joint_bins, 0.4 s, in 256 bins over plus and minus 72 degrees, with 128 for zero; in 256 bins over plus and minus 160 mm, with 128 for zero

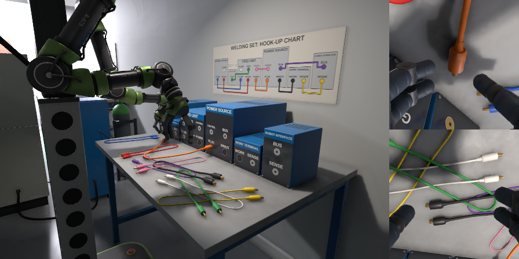R joints 3 -42 139 -37 -80 -107, 234 -289 1010, 6 2 -100, -30 95 0, 84, tips 0 -51 146, 12 50 147, -12 50 147. L joints 3 5 79 -36 -103 -39, 481 331 876, 21 19 -96, -76 65 -4, 40, tips 0 29 145, 12 -28 147, -12 -28 147. Torso joints 794. Base. Camera -185 -999 1230, 55 80 -22, 82 -57 0

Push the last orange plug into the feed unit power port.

128 128 128 128 128 128 171 128 128 128 128 128 128 128 128 128 128 128 128 128 128 128 82 128 128 128 128 128 128 128 128 128 128 128 128 128
